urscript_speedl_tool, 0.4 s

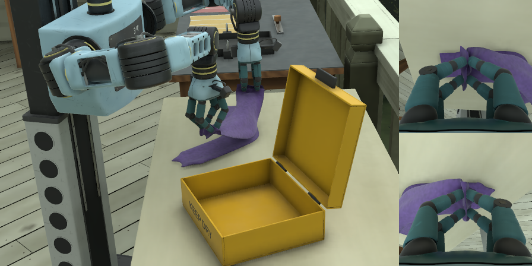R -19 679 1464, 1 100 0, -80 1 -60, 0, tips 19 -9 128, 19 7 128, -19 8 129, -19 -8 128. L 102 679 1714, 1 100 1, 4 1 -100, 0, tips 18 11 129, 19 -6 127, -19 -9 129, -19 8 128. Base. Camera 1572, -3 43 90, 100 6 0

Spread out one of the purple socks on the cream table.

speedl(in_tool([-0.037, 0.022, 0.103, 0.00, 0.00, 0.00]), a=5) # right
rq_move(255) # right
set_thumb([0.000, 0.000, 0.000]) # right
set_index([0.000, 0.000, 0.000]) # right
set_middle([0.000, 0.000, 0.000]) # right
set_ring([0.000, 0.000, 0.000]) # right
speedl(in_tool([-0.040, -0.018, 0.104, 0.00, 0.00, -0.02]), a=5) # left
rq_move(255) # left
set_thumb([0.000, 0.000, 0.000]) # left
set_index([0.000, 0.000, 0.000]) # left
set_middle([0.000, 0.000, 0.000]) # left
set_ring([0.000, 0.000, 0.000]) # left
set_base([0.000, 0.000, 0.000])
